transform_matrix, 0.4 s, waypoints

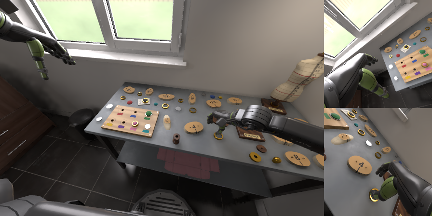R 460 -212 69, 0 1 -100, 95 32 0, 53, tips 15 13 124, 23 81 125, 6 81 125, -10 40 66, -21 39 60. L 424 418 361, 0 0 -100, -100 0 0, 96, tips 15 12 123, 21 -106 124, 4 -106 125, -13 -107 122, -28 -104 102. Base. Head 7 45. Camera 102 11 530, 71 9 -70, 13 -99 0
right matrix: -0.320 0.947 0.000 0.460 0.947 0.320 0.005 -0.212 0.005 0.002 -1.000 0.069; gripper: 0.053; thumb: 0.015 0.013 0.124; index: 0.023 0.081 0.125; middle: 0.006 0.081 0.125; ring: -0.010 0.040 0.066; little: -0.021 0.039 0.060
left matrix: 0.000 -1.000 -0.002 0.424 -1.000 0.000 -0.002 0.418 0.002 0.002 -1.000 0.361; gripper: 0.096; thumb: 0.015 0.012 0.123; index: 0.021 -0.106 0.124; middle: 0.004 -0.106 0.125; ring: -0.013 -0.107 0.122; little: -0.028 -0.104 0.102
base: 0.000 0.000 0.000
head: 0.128 0.779

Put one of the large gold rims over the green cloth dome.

right matrix: -0.274 0.962 -0.001 0.451 0.962 0.274 0.006 -0.255 0.006 0.001 -1.000 0.055
left matrix: 0.000 -1.000 -0.001 0.424 -1.000 0.000 -0.001 0.419 0.001 0.001 -1.000 0.361
base: 0.000 0.001 0.000
